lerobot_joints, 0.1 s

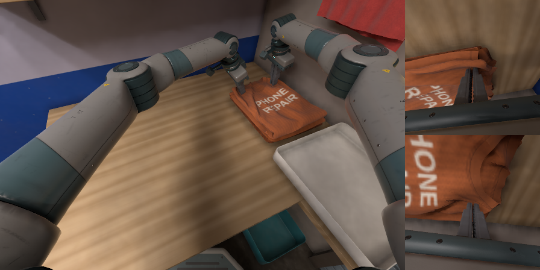R joints 90 18 -97 34 -99 79 -97, 870 -339 864, 18 -20 -96, 90 42 8, 4. L joints 83 -6 -83 45 84 -62 -17, 802 -178 864, 26 -40 -88, 90 42 8, 5. Torso joints 632. Base. Head 0 50. Camera 133 -1 1352, 64 0 -77, 0 -100 0
{"right_j1.pos": 89.5, "right_j2.pos": 18.5, "right_j3.pos": -96.9, "right_j4.pos": 34.1, "right_j5.pos": -98.8, "right_j6.pos": 78.9, "right_j7.pos": -97.0, "right_grip.pos": 3, "left_j1.pos": 83.0, "left_j2.pos": -5.8, "left_j3.pos": -83.5, "left_j4.pos": 44.8, "left_j5.pos": 83.5, "left_j6.pos": -61.6, "left_j7.pos": -16.9, "left_grip.pos": 4, "t1.pos": 631.8, "forward.pos": 0.0, "left.pos": 0.0, "turn_left.pos": 0.0, "pan.pos": 0.0, "tilt.pos": 50.0}

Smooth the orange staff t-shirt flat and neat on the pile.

{"right_j1.pos": 89.3, "right_j2.pos": 18.4, "right_j3.pos": -96.9, "right_j4.pos": 33.4, "right_j5.pos": -98.9, "right_j6.pos": 78.2, "right_j7.pos": -97.5, "right_grip.pos": 5, "left_j1.pos": 82.9, "left_j2.pos": -5.5, "left_j3.pos": -83.6, "left_j4.pos": 45.1, "left_j5.pos": 83.4, "left_j6.pos": -61.6, "left_j7.pos": -16.9, "left_grip.pos": 6, "t1.pos": 631.5, "forward.pos": 0.1, "left.pos": 0.0, "turn_left.pos": 0.0, "pan.pos": 0.0, "tilt.pos": 50.0}
